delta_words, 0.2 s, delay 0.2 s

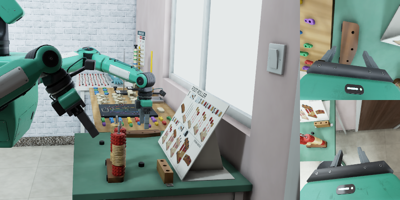R -142 270 915, 53 83 16, 30 0 -95, 49. L -14 464 1681, -1 100 0, 24 0 -97, 88. Camera 523, 1 20 98, 100 -3 0

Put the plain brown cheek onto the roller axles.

R right 0 L right 1 down 2 away 6 ccw 1
